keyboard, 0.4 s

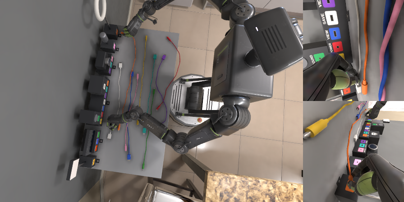R -170 1082 599, -80 60 9, -15 -4 -99, 0, tips 14 36 124, 16 58 126, 7 44 67, -10 41 59, -21 41 54. L -242 1115 -15, -37 58 -72, 88 -1 -47, 0, tips 18 -41 126, 20 -55 127, 6 -45 63, -10 -43 56, -22 -41 51. Base. Camera 1131, 0 99 14, 100 -1 0

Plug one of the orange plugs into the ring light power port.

R> a12 f2 w3 i1 q1 l1 x1 thumb 0 3 -1 index 1 -3 -1 middle 0 1 -4 ring 0 1 -2 little -1 1 -3 L> d3 r8 z6 thumb -1 25 4 index -4 -26 6 middle 0 0 9 ring 0 3 9 little 0 2 6
